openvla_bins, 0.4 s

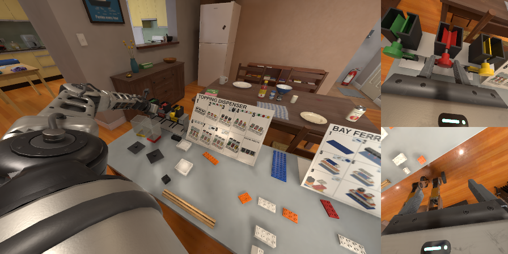R 347 317 111, 0 79 61, 71 43 -56, 110. L -203 -106 831, 38 10 92, 87 30 -39, 44. Base. Head 45 38. Camera 578, 0 -79 -61

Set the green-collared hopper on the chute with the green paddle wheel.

128 128 128 128 128 128 255 116 134 101 128 128 128 103 128 128 128 128 128
